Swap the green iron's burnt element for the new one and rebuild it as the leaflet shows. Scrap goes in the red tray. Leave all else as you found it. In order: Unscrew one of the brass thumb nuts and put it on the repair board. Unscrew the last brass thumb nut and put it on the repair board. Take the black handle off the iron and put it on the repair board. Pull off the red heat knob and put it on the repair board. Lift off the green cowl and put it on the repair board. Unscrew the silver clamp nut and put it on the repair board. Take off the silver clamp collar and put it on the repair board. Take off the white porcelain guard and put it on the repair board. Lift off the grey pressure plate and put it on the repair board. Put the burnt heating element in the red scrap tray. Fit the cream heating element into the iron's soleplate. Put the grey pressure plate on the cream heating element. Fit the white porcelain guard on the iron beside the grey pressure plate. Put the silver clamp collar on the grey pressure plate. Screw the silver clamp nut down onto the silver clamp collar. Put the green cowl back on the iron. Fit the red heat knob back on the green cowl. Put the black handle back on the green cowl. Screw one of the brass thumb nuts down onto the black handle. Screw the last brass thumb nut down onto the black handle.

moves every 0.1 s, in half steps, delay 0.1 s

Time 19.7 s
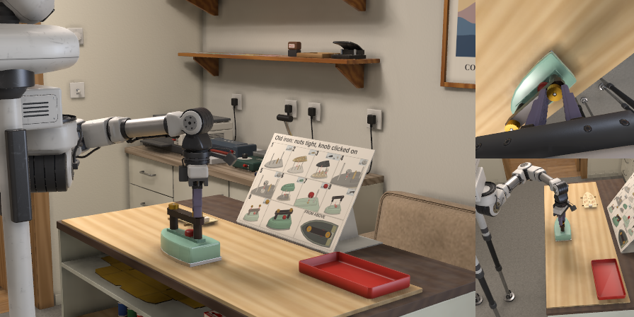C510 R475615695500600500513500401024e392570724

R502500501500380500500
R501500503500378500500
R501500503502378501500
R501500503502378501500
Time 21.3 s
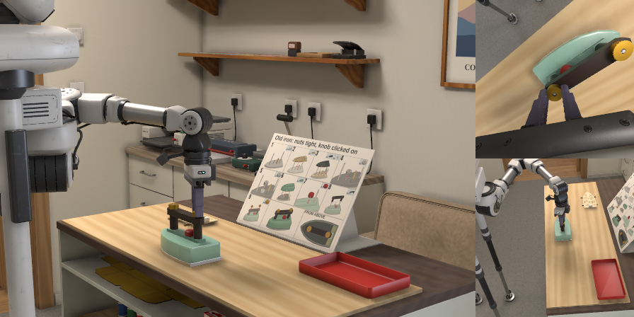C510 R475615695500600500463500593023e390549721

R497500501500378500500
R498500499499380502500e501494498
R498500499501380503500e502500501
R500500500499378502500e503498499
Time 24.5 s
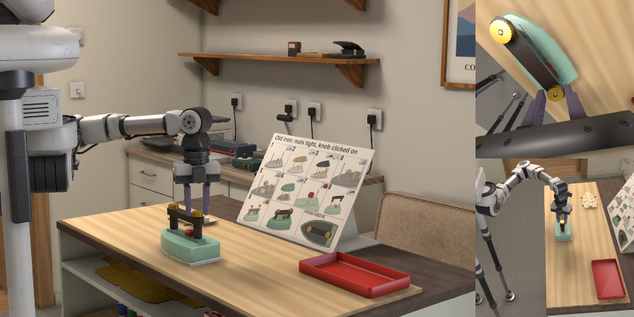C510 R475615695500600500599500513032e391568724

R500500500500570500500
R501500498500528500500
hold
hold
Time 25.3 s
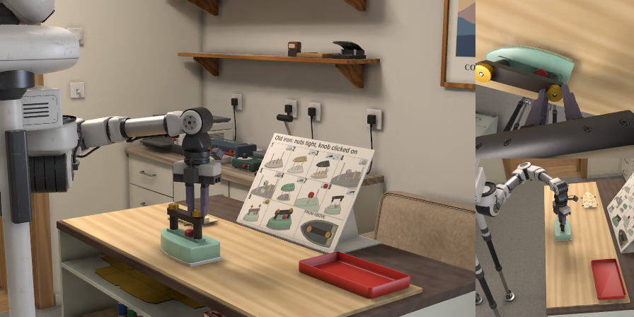C510 R475615695500600499594500467025e391570724

R500500500500392500500
R500500500502388501500e500486500
R500500500502390501500
R500500500500390500500
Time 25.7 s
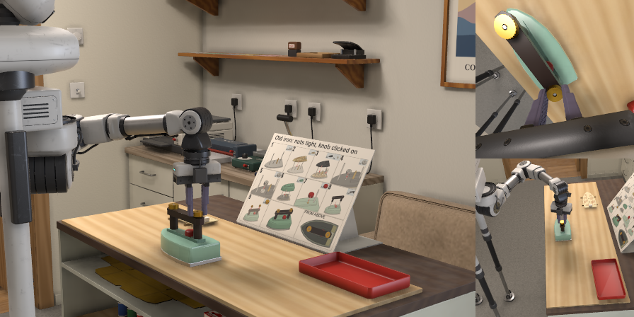C510 R475615695500600500592499540025e391567724

R500500500499388502500
R500500500499388502500
R500500500500388500500
R500500500500388500500
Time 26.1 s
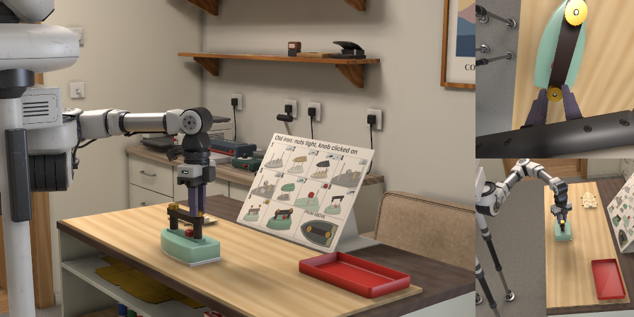C510 R475615695500600500535500594025e391563724

R499500502499388502500
R499500502499388502500
R499500502500388500500e499478494
R500500500502388501500
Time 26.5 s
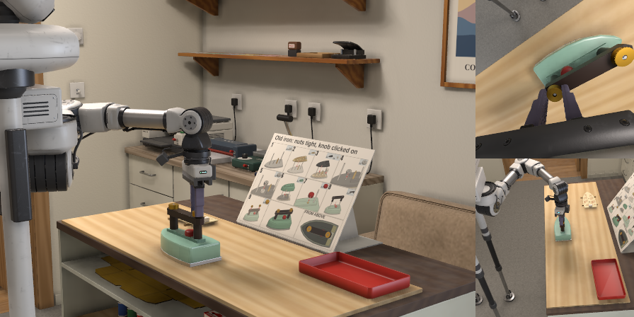C510 R475615695500600500457500590025e390558723

R499500502501388503500
R499500502499390502500e499476494
R499500502502390501500
R499500502502388501500
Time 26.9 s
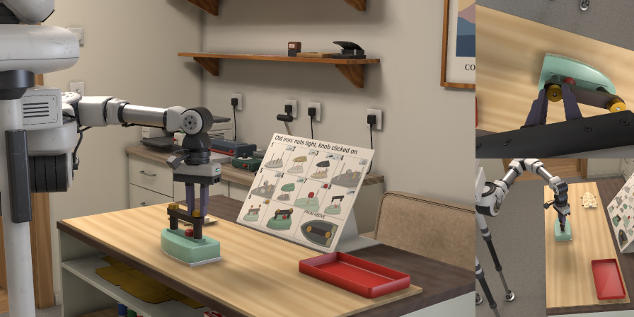C510 R475615695500600500405500532025e390553722

R499500502502388501500
R499498502501396503500e503474492
R499498502499434502500
R499496502500474500500
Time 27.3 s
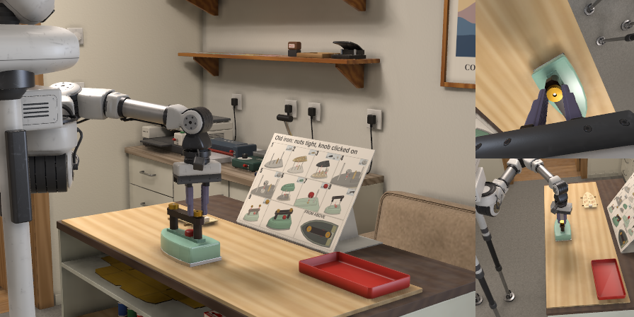C510 R475615695500600500409500459025e390547720

hold
hold
hold
R500482500
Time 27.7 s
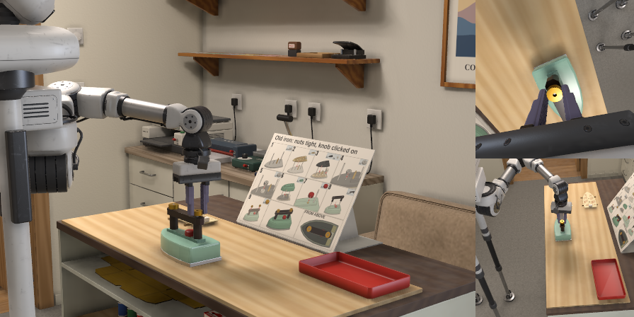C510 R475614695500600500411500454025e389546720

R503464502502508501500
R519464508500542500500
R537478513500578500500
R550498519500598500500
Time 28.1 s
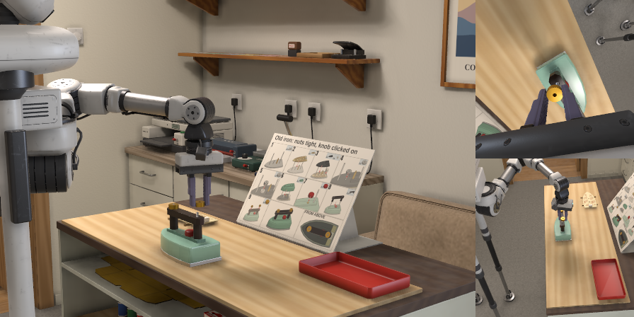C510 R478608697500600500404500472025e391544719

R554512519501602498500
R553522518499604497500
R550526519501604498500
R548532518500602500500
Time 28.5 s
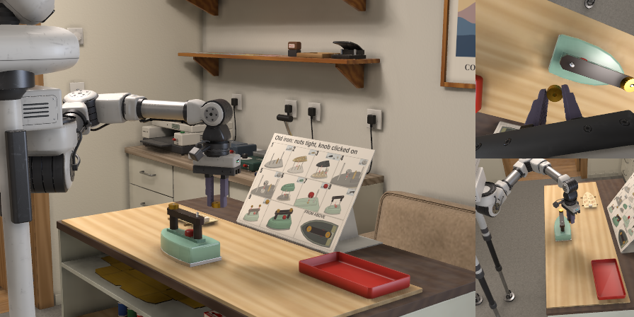C510 R488611700500600500410500544025e401552722

R547536517500602500500
R542540516501604498500
R541544515499604497500
R534548513499602497500
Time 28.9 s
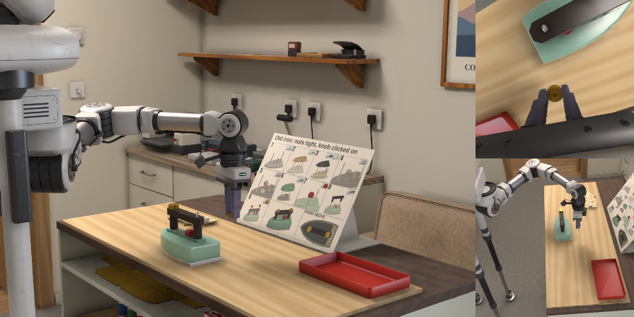C510 R498619704500600500463500593025e410560723

R531550511501602498500
R525554509501602498500
R522556507498604499500
R516558506498604499500
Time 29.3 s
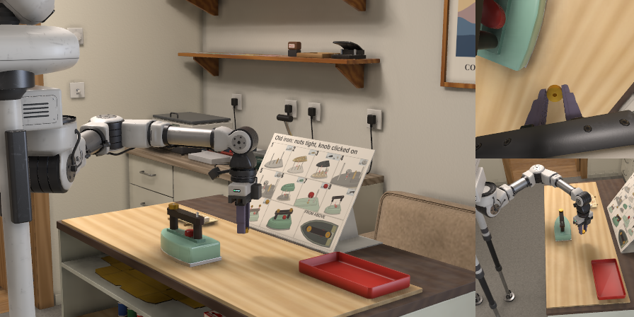C510 R504630706500600500535500594025e416567723

R509558504501596498500
R504550501501562498500
R500538500
R500526500
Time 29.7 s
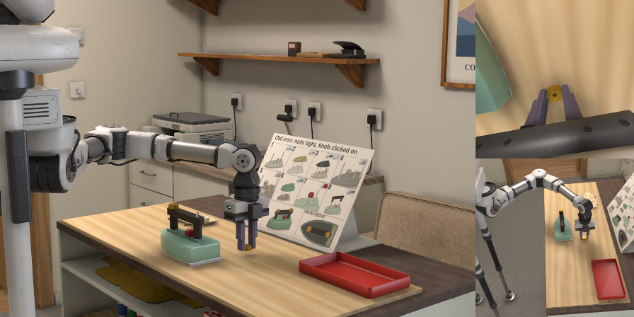C510 R506641707500600500579500561025e418574723

R500516500500500500513
hold
hold
hold
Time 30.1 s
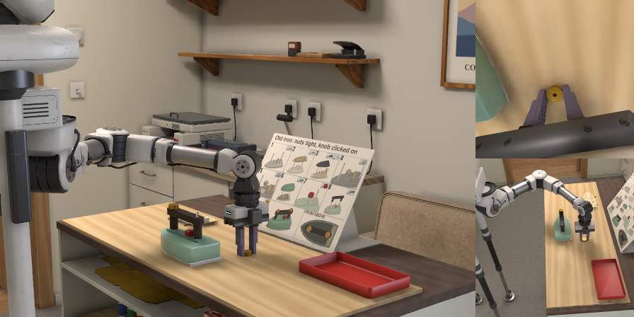C510 R506644707500600500580500561034e418575723

hold
hold
R500480500
R497454501500502500500
R488424504500512500500
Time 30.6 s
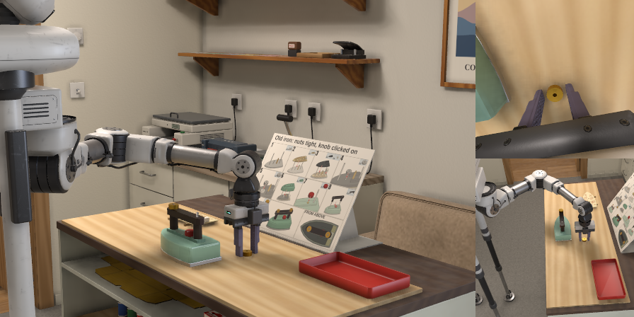C510 R506642707500600500580500561038e418575723

R477404506500526500500e473462504
R456400509500534500500e453460505
R435408515500536500500
R417422520500536500500
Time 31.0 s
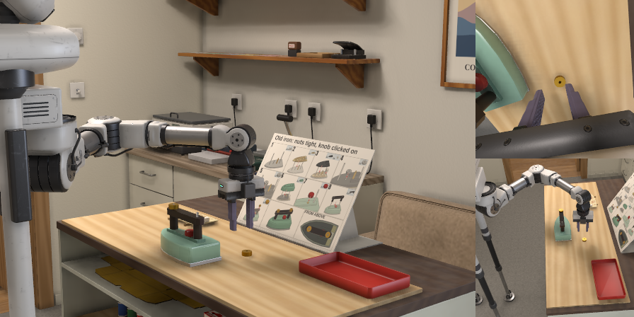C510 R501624708501600500588499548038e412567723

R408432523500536500500
R400446525499536502500
R395458524499536502500
R398474524499534502500
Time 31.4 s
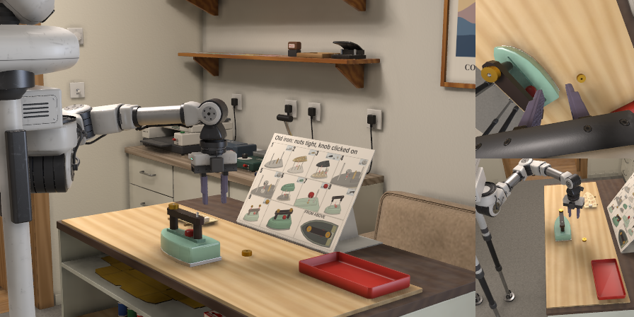C510 R482610712501600500597499524038e394561723

R406486522500530500500
R424502517499524502500
R442514512499518502500
R466520508499512502500
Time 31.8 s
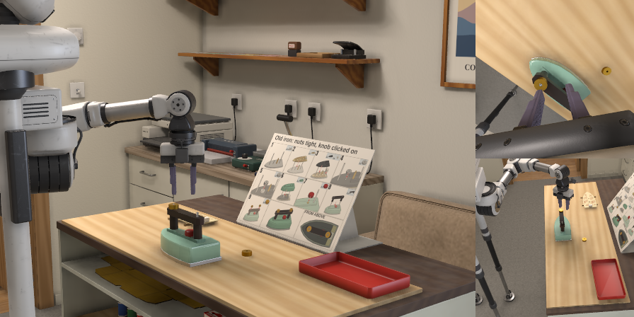C510 R463606717501600500600499502038e374562720

R482518505500508500500
R494512501
R500506500500502500500
hold
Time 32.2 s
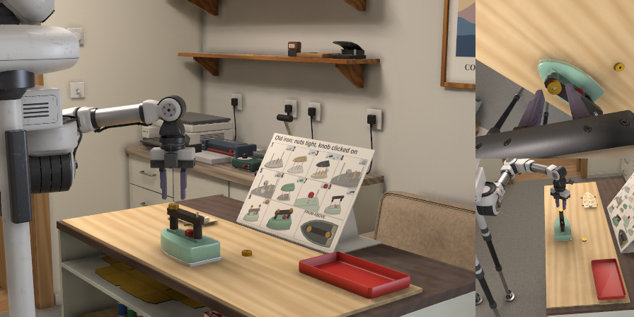C510 R458610718501600500600499496038e369564719

R500500500
R500502500
R497514501
R498528499
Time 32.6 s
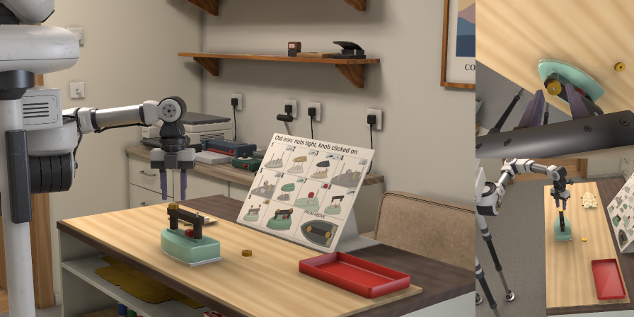C510 R458610718500600500600499495038e369565719

R498530499
R498520499
R500510500
hold
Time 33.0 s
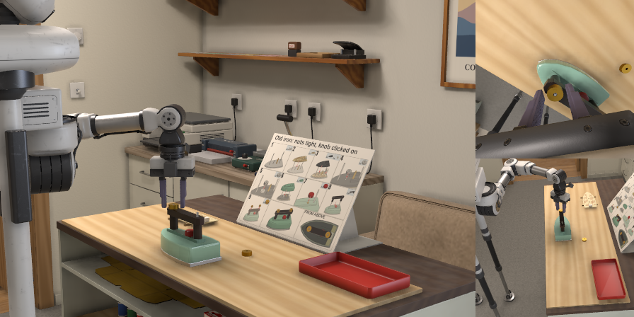C510 R458615717500600500600500495038e369567719

hold
R500500500500500500478
hold
hold
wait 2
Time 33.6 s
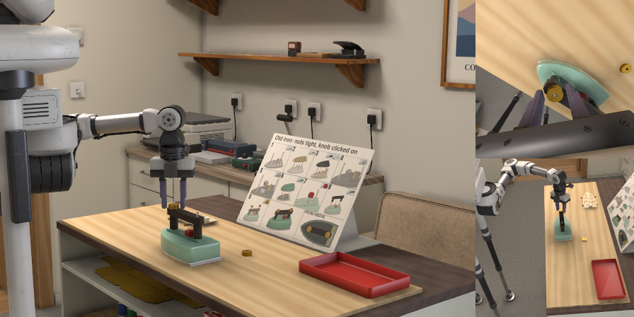C510 R458616717500600500600500495033e369567719

hold
hold
hold
R500500500501454503500
R500498500501408503500
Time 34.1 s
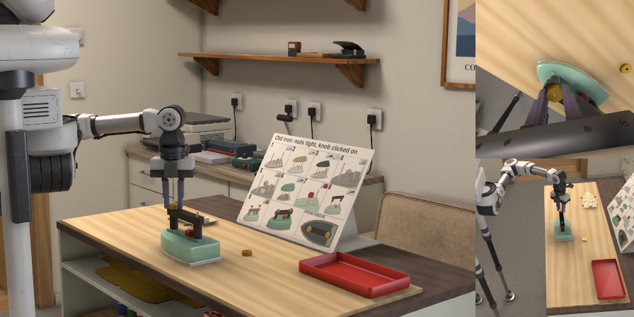C510 R458616717500600500600500497025e369567719

R500498500500386500500
R500498500500386500500e497488498
R500498500499386502500
R500498500499384502500
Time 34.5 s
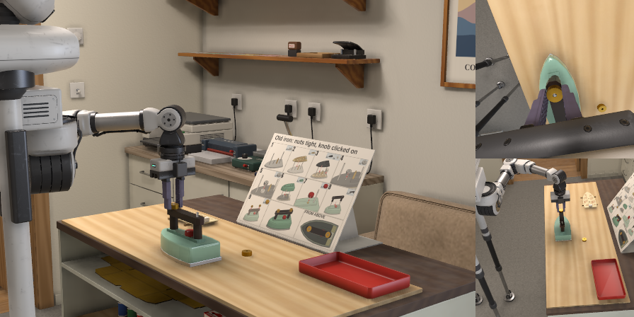C510 R458616717500600500571500570025e368564718

R500498500499384502500
R500498500499386502500
R500498500499386502500
R500498500499384502500e502480497
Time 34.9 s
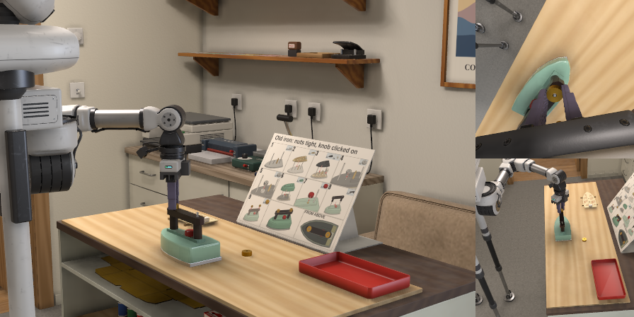C510 R458616717500600500497500600025e368560718

R502498501500384500500
R502498501500384500500
R501498503499386502500
R501498503499386502500
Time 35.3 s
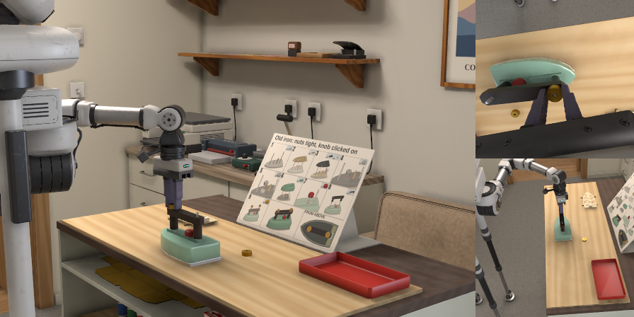C510 R458616717500600500424500565025e368555717

R501498503502384501500e502472494
R501498503502384501500
R501498503502384501500
R499498502501386503500
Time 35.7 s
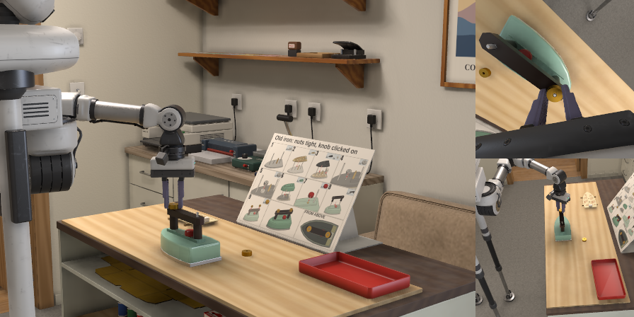C510 R458615717500600500401500488025e369549715

R499498502501386503500
R499498502501392503510e506470492
R499498502501430503507
R499498502500472500500
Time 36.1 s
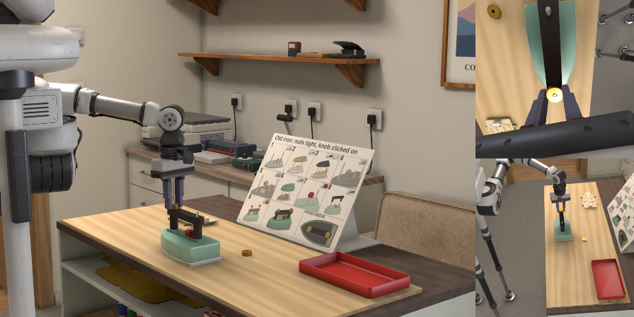C510 R458615717500600500437500422025e369543713

hold
R500500500499508502500
R501502498501550503500
R500502500500594500500
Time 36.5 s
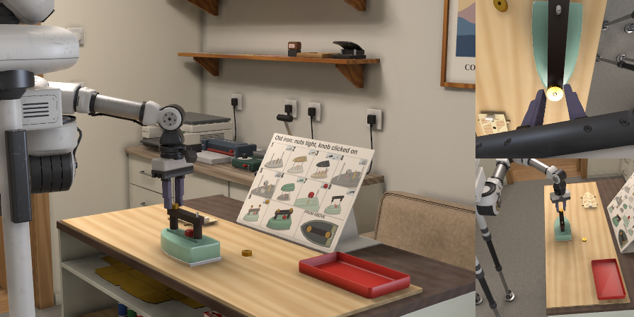C510 R458615718500600500437500422032e369542713

R500500500501616498500
R499500502501620498500
R500500500500622500500
R500500500500622500500
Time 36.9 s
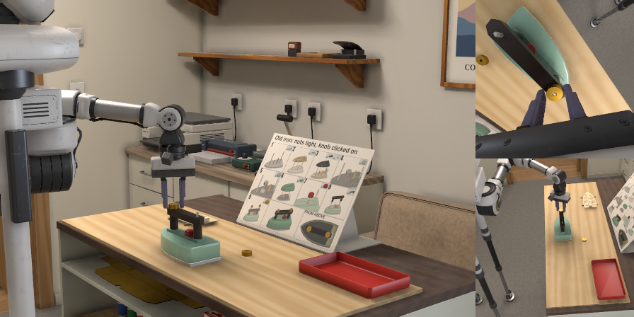C510 R458615718500600500400500493032e369548715

R500500500500622500500
R500502500500622500500
R500500500500622500500
R500500500499620497500
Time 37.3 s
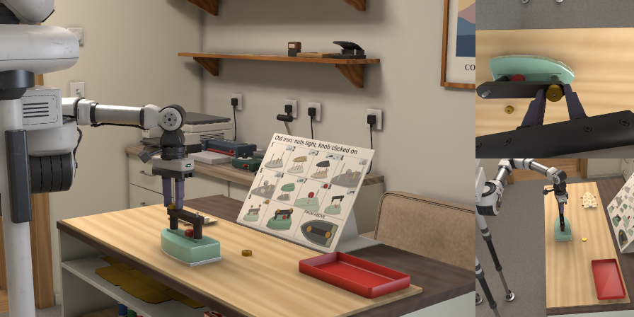C510 R458615717500600500431500572032e369554717

R500500500498620499500e498534506
R500500500500622500500
R500500500501622498500
R500500500501622498500
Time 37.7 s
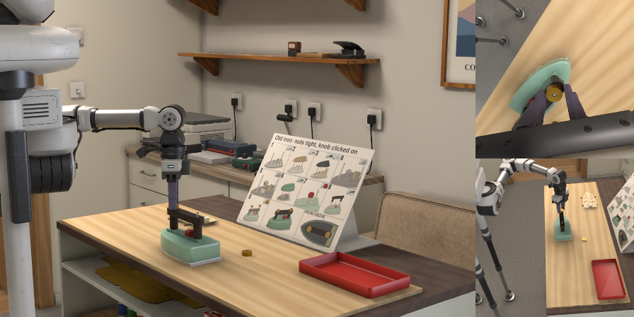C510 R458615718500600500511500599032e368560718

R498500499500622500500
R500500500500622500500
R500500500500620500500
R500500500500620500500
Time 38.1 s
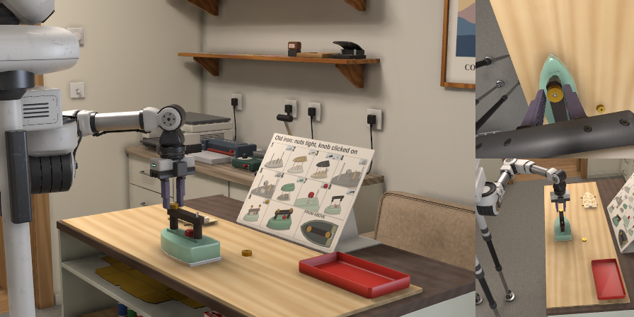C510 R458615717500600500583500555032e368564718

R500500500500622500500
R500500500500622500500
R501500498500622500500
R500500500500622500500
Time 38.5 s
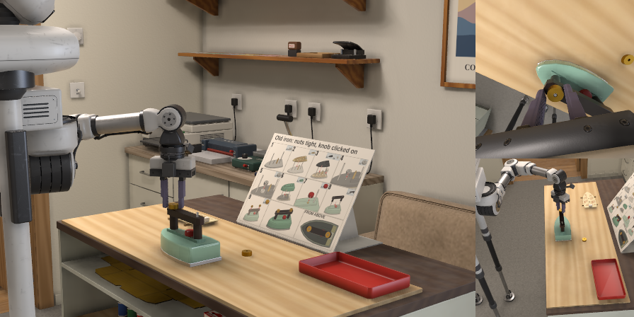C510 R458615717500600500596500472032e369568719

R500500500498620499500
R500502500499612497484
R500502500501574498500
R500500500
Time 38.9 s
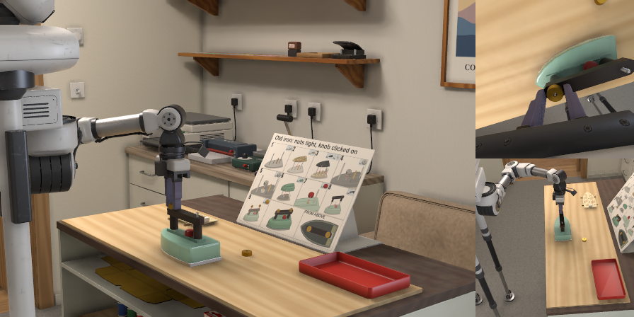C510 R458615717500600500545500411032e369571719

hold
hold
hold
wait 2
R499500502500452500500
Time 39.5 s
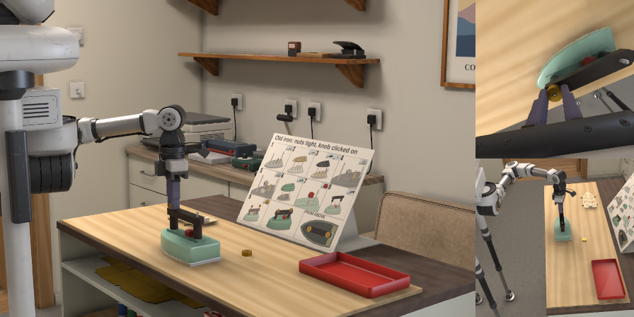C510 R458615717500600500541500409023e370571719

R499500502499404502500
R499500502499380502500e498486499
R499500502499378502500
R499500502499376502500
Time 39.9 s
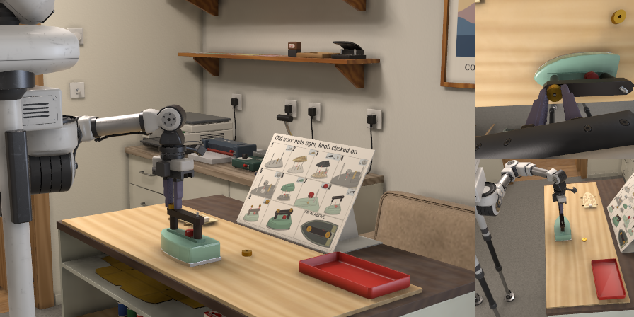C510 R458615717500600500582500442023e369570719

R499500502499376502500e497484498
R499500502501378503500
R499500502501378503500
R499500502501376503500e498484499
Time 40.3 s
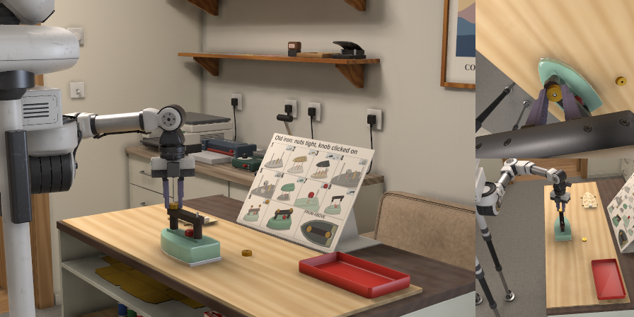C510 R458615717500600500597500525023e369566719

R499500502501376503500
R499500502499378502500
R499500502499378502500
R499500502499378502500
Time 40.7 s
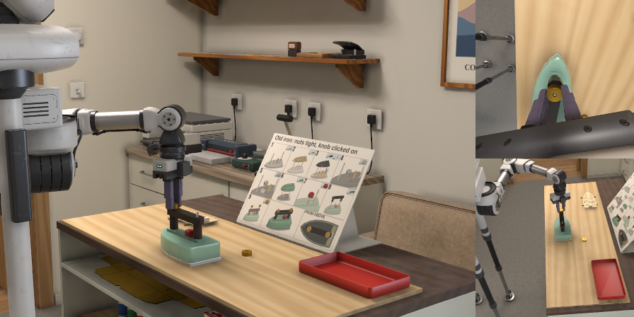C510 R458615717501600500542500591023e368562718

R499500502499378502500
R499500502499378502500
R499500502499378502500e501478496
R499500502499376502500
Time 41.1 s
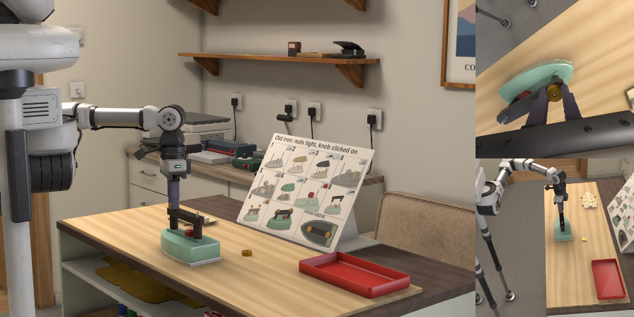C510 R458615717501600500458500591023e368557717

R499500502499376502500
R500500500499378502500
R500500500499378502500
R500500500499378502500e504470493
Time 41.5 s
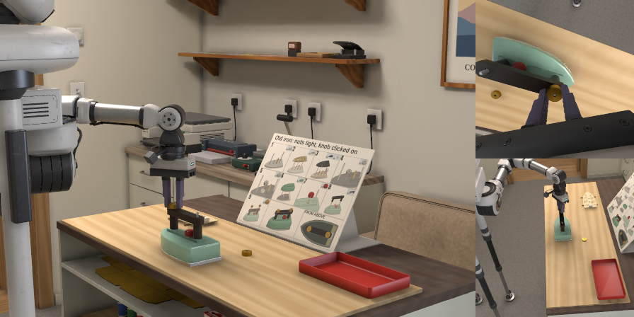C510 R458615717501600500403500526023e368551716

R500500500499378502500
R500500500499380502500
R500500500499388502510
R500500500499426502509
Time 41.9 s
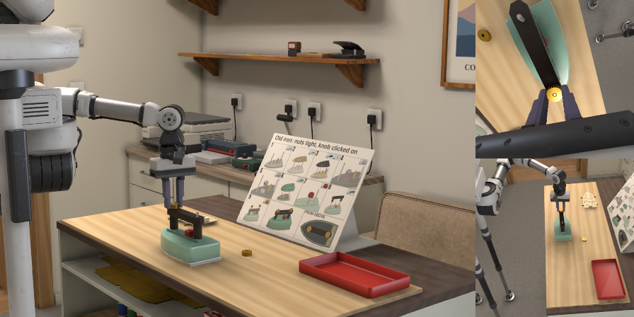C510 R458615717501600500418501442023e369544714

hold
hold
R500498500499508502500
R500498500500548500500e498520506
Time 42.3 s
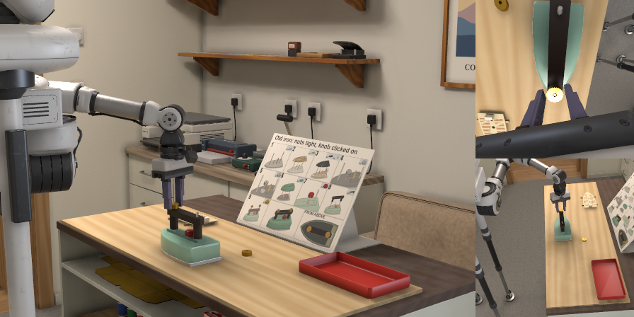C510 R458615717500600500441500419033e370541713

R500500500500594500500
R499502502500616500500
R500500500501620498500
R500500500501622498500
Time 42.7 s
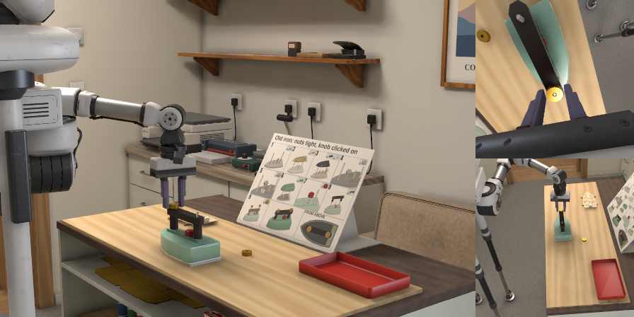C510 R458615717500600500408500462032e369546715

R500500500500622500500
R500500500500622500500
R500500500500622500500
R500500500501622498500
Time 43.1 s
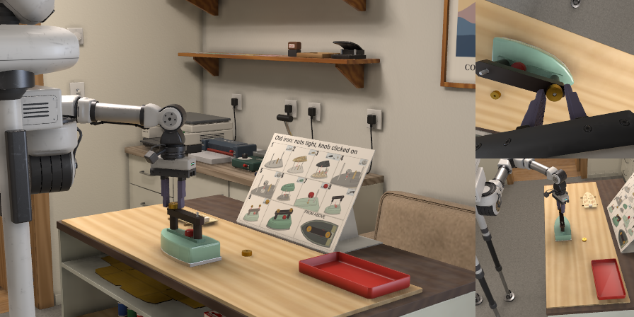C510 R458615717500600500411500546032e369553716

R500500500499620497500
R500502500500620500500
R500500500500622500500
R500500500500622500500e501530506
